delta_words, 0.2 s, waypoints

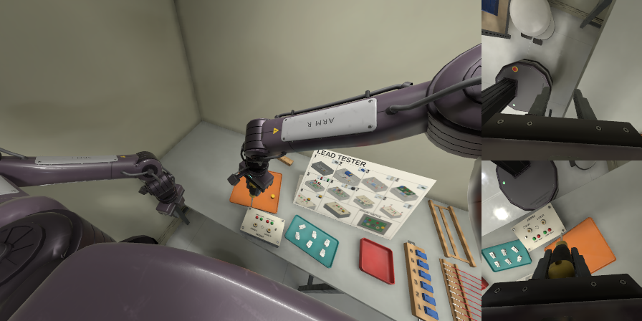R 47 522 293, 0 100 -1, -68 0 73, 33. L -260 654 270, 0 100 0, 23 0 97, 42. Base. Head 20 50. Camera 756, 0 77 63, 100 0 0

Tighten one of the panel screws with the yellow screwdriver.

R left 3 down 6 away 3 ccw 4 close 32 L right 0 B500500500
